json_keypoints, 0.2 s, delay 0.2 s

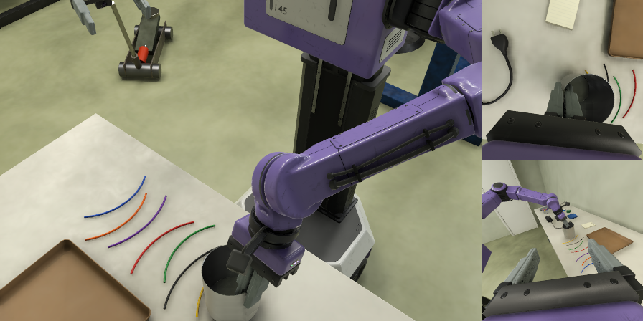R 440 -203 299, 34 91 -26, 94 -35 0, 94. L 632 251 91, 34 -3 -94, -9 -100 0, 8. Camera 892 449 742, -53 -43 -74, -63 78 0
{"right": {"points": [399.5, -312.0, 329.6, 386.3, -183.3, 299.1, 493.2, -223.0, 298.7]}, "left": {"points": [590.6, 254.5, 203.8, 630.3, 236.7, 91.1, 632.8, 264.9, 91.1]}}

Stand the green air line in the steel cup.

{"right": {"points": [398.8, -312.3, 329.8, 385.7, -183.7, 299.3, 492.5, -223.4, 298.9]}, "left": {"points": [590.9, 254.3, 200.6, 630.9, 240.8, 87.8, 632.7, 260.7, 87.9]}}
